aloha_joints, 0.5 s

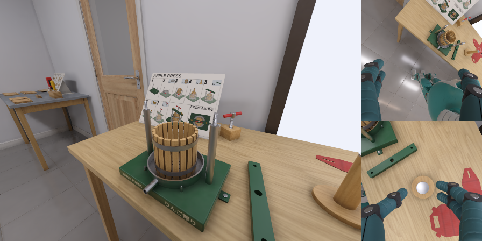R joints 54 101 -50 121 100 -55 86, 415 -333 186, 31 27 -91, 65 -76 0, 51, tips 0 -34 145, 12 33 147, -12 35 147. L joints 90 133 -45 109 -40 95 -68, 251 413 485, 37 -30 -88, 3 -94 33, 126, tips 0 75 145, 12 -74 147, -12 -74 147. Torso joints 483. Base. Head 4 21. Camera 201 7 278, 93 7 -36, 8 -100 0
[1.563, 2.330, -0.788, 1.902, -0.694, 1.666, -1.183, 1.00, 0.000, 0.075, 0.145, 0.012, -0.074, 0.147, -0.012, -0.074, 0.147, 0.946, 1.761, -0.872, 2.118, 1.746, -0.955, 1.493, 0.40, 0.000, -0.034, 0.145, 0.012, 0.033, 0.147, -0.012, 0.035, 0.147, 0.483, 0.000, 0.000, 0.000, 0.076, 0.368]

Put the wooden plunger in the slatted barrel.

[1.563, 2.329, -0.787, 1.902, -0.694, 1.666, -1.183, 1.00, 0.000, 0.075, 0.145, 0.012, -0.074, 0.147, -0.012, -0.074, 0.147, 0.911, 1.709, -0.899, 2.107, 1.666, -0.919, 1.521, 0.35, 0.000, -0.030, 0.145, 0.012, 0.030, 0.146, -0.012, 0.030, 0.146, 0.483, 0.000, 0.000, 0.000, 0.076, 0.368]
